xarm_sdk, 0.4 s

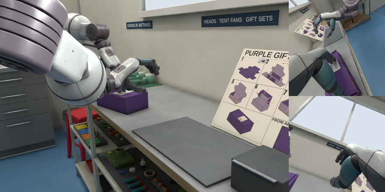R 746 -221 164, 83 19 -53, 55 -8 83, 59, tips 21 18 153, 30 98 154, 6 98 155. L 698 43 110, 1 15 -99, -25 96 14, 119, tips 21 14 152, 30 -129 154, 6 -131 154. Base. Camera 283 -1086 368, 44 86 -26, 88 -47 -6
right.set_servo_cartesian([745.6, -221.4, 164.2, 122.3, -9.7, 97.0])
right.set_gripper_position(425)
right.move_thumb(21.1, 18.3, 153.4)
right.move_index(30.2, 98.0, 154.3)
right.move_middle(5.8, 98.4, 154.6)
left.set_servo_cartesian([698.0, 43.3, 109.8, 171.9, 2.9, -165.7])
left.set_gripper_position(850)
left.move_thumb(21.1, 13.7, 151.6)
left.move_index(29.6, -128.7, 153.9)
left.move_middle(5.6, -130.5, 154.4)
base.move(0.0, 0.0, 0.0)

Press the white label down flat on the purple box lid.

right.set_servo_cartesian([746.3, -220.8, 163.6, 122.4, -9.7, 97.0])
right.set_gripper_position(428)
right.move_thumb(21.3, 18.0, 153.3)
right.move_index(30.1, 98.2, 154.3)
right.move_middle(5.8, 98.5, 154.6)
left.set_servo_cartesian([699.1, 43.3, 97.6, 171.9, 2.9, -165.6])
left.move_thumb(21.1, 13.0, 151.7)
left.move_index(29.9, -130.0, 153.0)
left.move_middle(5.6, -131.0, 154.5)
base.move(-0.1, 0.1, 0.0)
